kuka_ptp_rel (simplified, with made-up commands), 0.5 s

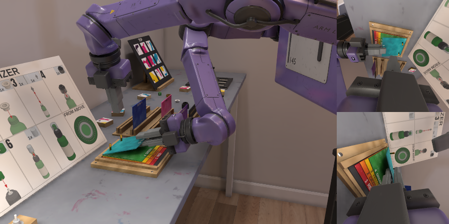R joints 94 1 47 100 -103 -127 97, 533 -65 922, 87 -40 -29, 26 -12 96, 11. L joints 109 -2 52 48 -6 -88 125, 594 -35 1028, -13 -27 -96, 91 -42 0, 0. Torso joints 792. Base. Camera 553 752 1273, -11 -94 -32, -99 11 -1

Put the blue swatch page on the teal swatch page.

R: PTP_REL {A1 6.10, A2 9.26, A3 5.74, A4 12.33, A5 4.15, A6 2.83, A7 -4.98}
R: GRIP(20.2)
L: PTP_REL {A1 0.06, A2 -0.33, A3 0.10, A4 -0.57, A5 0.29, A6 -0.60, A7 0.29}
SET_torso({t1 -2.8})
